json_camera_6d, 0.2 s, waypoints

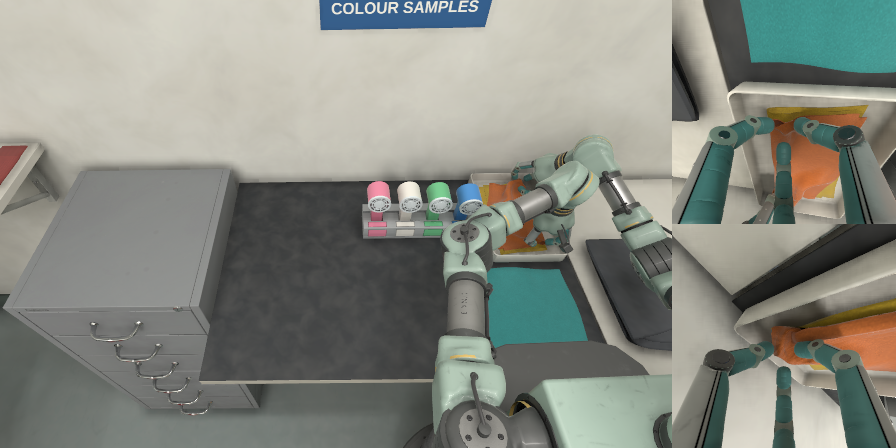R 541 -126 1170, -26 16 95, -86 40 -30, 28, tips 0 -22 147, 19 11 146, -19 11 147. L 530 36 1046, 15 51 85, -85 51 -16, 27, tips 0 21 147, 18 -11 147, -18 -11 147. Base. Camera 892, -2 -63 -78
{"right": {"position": [0.541, -0.126, 1.170], "rotation": [0.430, 0.902, -0.033, -0.865, 0.402, -0.302], "gripper": 0.028, "thumb": [0.000, -0.022, 0.147], "index": [0.019, 0.011, 0.146], "middle": [-0.019, 0.011, 0.147]}, "left": {"position": [0.530, 0.036, 1.046], "rotation": [0.514, 0.694, -0.504, -0.845, 0.510, -0.158], "gripper": 0.027, "thumb": [0.000, 0.021, 0.147], "index": [0.018, -0.011, 0.147], "middle": [-0.018, -0.011, 0.147]}, "base": [0.000, 0.000, 0.000]}

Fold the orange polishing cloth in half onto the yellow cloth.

{"right": {"position": [0.541, -0.132, 1.162], "rotation": [0.426, 0.904, -0.030, -0.866, 0.398, -0.304], "gripper": 0.027, "thumb": [0.000, -0.021, 0.147], "index": [0.018, 0.010, 0.147], "middle": [-0.018, 0.011, 0.147]}, "left": {"position": [0.530, 0.029, 1.038], "rotation": [0.514, 0.695, -0.504, -0.845, 0.510, -0.158], "gripper": 0.026, "thumb": [0.000, 0.021, 0.147], "index": [0.018, -0.011, 0.147], "middle": [-0.018, -0.011, 0.147]}, "base": [0.000, 0.001, 0.000]}
